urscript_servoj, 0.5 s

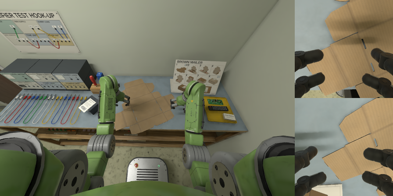R joints 6 -24 67 76 133 138 35, 487 -216 141, 19 7 -98, 1 100 7, 62, tips 18 -45 146, 18 33 135, -18 33 135, -18 -33 135. L joints 2 -16 68 64 132 138 -143, 511 198 133, 12 -7 -99, 0 -100 7, 64, tips 18 46 146, 18 -35 136, -18 -35 136, -18 35 136. Torso joints 788. Base. Camera 106 1 775, 58 1 -81, 2 -100 0
servoj([0.1020, -0.4160, 1.1708, 1.3177, 2.3225, 2.4067, 0.6079]) # right
rq_move(129) # right
set_thumb([0.018, -0.045, 0.146]) # right
set_index([0.018, 0.033, 0.135]) # right
set_middle([-0.018, 0.033, 0.135]) # right
set_ring([-0.018, -0.033, 0.135]) # right
servoj([0.0436, -0.2837, 1.1816, 1.1111, 2.3002, 2.4124, -2.4994]) # left
rq_move(125) # left
set_thumb([0.018, 0.046, 0.146]) # left
set_index([0.018, -0.035, 0.136]) # left
set_middle([-0.018, -0.035, 0.136]) # left
set_ring([-0.018, 0.035, 0.136]) # left
set_torso([0.788])
set_base([0.000, 0.000, 0.0000])

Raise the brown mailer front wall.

servoj([0.0784, -0.2350, 0.8833, 1.3238, 2.5743, 2.0545, 0.8567]) # right
rq_move(153) # right
set_thumb([0.018, -0.033, 0.133]) # right
set_index([0.018, 0.032, 0.131]) # right
set_middle([-0.018, 0.032, 0.131]) # right
set_ring([-0.018, -0.032, 0.131]) # right
servoj([0.1051, -0.1956, 0.9548, 1.1536, 2.5388, 2.1296, -2.3750]) # left
rq_move(155) # left
set_thumb([0.018, 0.033, 0.132]) # left
set_index([0.018, -0.032, 0.131]) # left
set_middle([-0.018, -0.032, 0.131]) # left
set_ring([-0.018, 0.032, 0.131]) # left
